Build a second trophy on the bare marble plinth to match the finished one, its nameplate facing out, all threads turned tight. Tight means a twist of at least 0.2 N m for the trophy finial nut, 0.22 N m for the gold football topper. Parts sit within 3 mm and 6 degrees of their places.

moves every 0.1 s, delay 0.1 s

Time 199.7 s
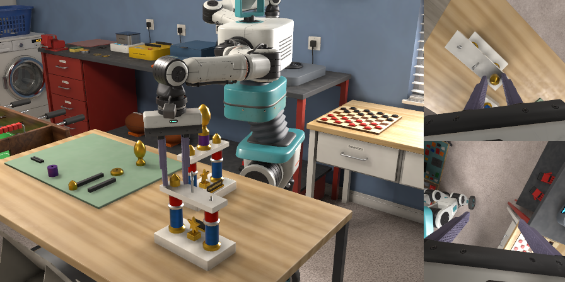C521 R566605806500600500540500592128e498548777 L476621502500600500404500472037e532561551

L500500500500445500500
L500500500500445500500
L500500500499446500500e502498501
L500500500499446500500
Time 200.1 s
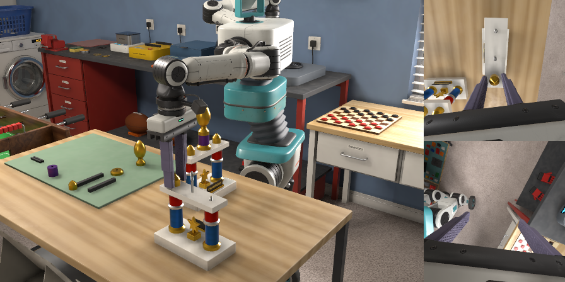C521 R566605806500600500540500592128e498548777 L476621502500600500457500410037e532559551

L500500500500445501500
L500500500500445500500e499498500
L500500500500445500500
L499500500500445500500
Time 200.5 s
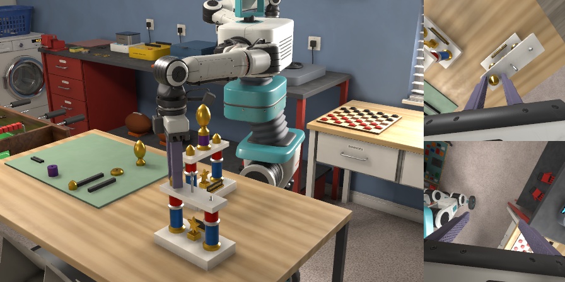C521 R566605806500600500540500592128e498548777 L476621501500600500537500407037e532558552

L500500500500445500500
L500500500500446500500e500497501
L500500500500446500500
L500500500500445500500e501498501
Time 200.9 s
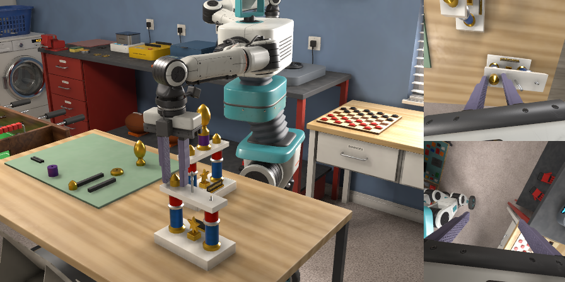C521 R566605806500600500540500592128e498548777 L476621502500600500594500465037e531556552

L501500500500445500500
L500500500500445500500
L500500500500445500500
L500500500500445500500e499494501
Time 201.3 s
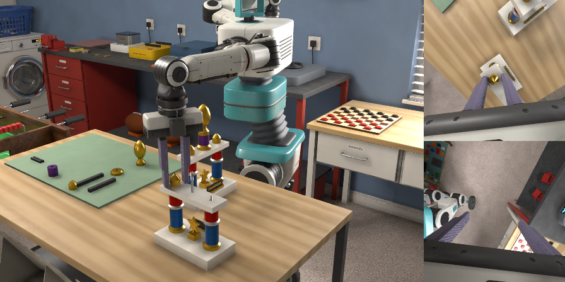C521 R566605806500600500540500592128e498548777 L476621502500600500589500546037e531554552

L500500500500446499500
L500500500500446500500e498496500
L499500500500445500500
L500500500500445500500
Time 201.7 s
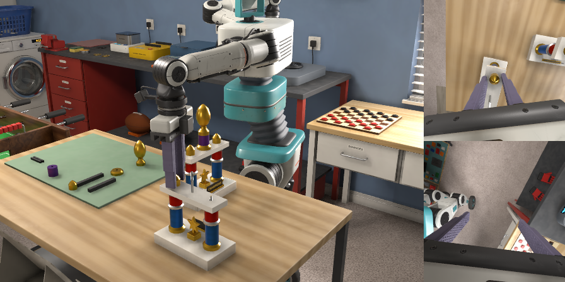C521 R566605806500600500540500592128e498548777 L476621501500600500526500596037e531551553

L500500501500449500500e499494501
L500499501500468500500
hold
L500500500
